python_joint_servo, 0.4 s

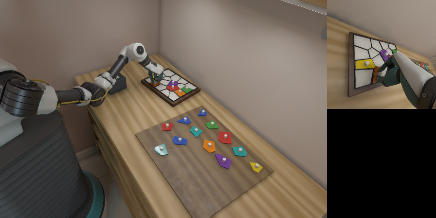R joints 59 -6 59 -34 -88 50, 686 -258 48, 0 0 -100, 62 -79 0, 4, tips 15 31 125, 16 58 126, 6 44 68, -10 41 60, -21 40 55. Torso joints 233. Base. Camera -162 -820 772, 63 37 -68, 54 -84 4
arm.servo_j([1.036, -0.102, 1.036, -0.586, -1.536, 0.874])
arm.gripper.move(0.004)
arm.move_thumb(0.015, 0.031, 0.125)
arm.move_index(0.016, 0.058, 0.126)
arm.move_middle(0.006, 0.044, 0.068)
arm.move_ring(-0.010, 0.041, 0.060)
arm.move_little(-0.021, 0.040, 0.055)
torso.move(0.233)
base.move(0.000, 0.000, 0.000)

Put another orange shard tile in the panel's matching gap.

arm.servo_j([1.036, -0.101, 1.033, -0.586, -1.534, 0.875])
arm.gripper.move(0.009)
arm.move_thumb(0.015, 0.030, 0.124)
arm.move_index(0.015, 0.063, 0.126)
arm.move_middle(0.006, 0.044, 0.070)
arm.move_ring(-0.010, 0.041, 0.062)
arm.move_little(-0.021, 0.040, 0.056)
